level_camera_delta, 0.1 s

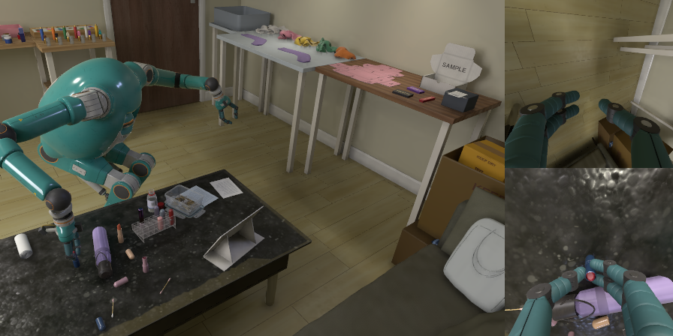R -554 964 968, 2 100 2, -25 -1 97, 4, tips 0 -12 144, 12 10 146, -12 10 146. L -57 863 1964, 49 86 12, 74 -48 46, 27, tips 0 23 145, 12 -21 146, -12 -21 146. Base. Camera 1438, 3 51 86, 100 -6 0

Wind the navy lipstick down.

R501502500499452499496t500506497i500496498m500494498 L500500500500500500501t500501499i500500500m500500500 B500500500
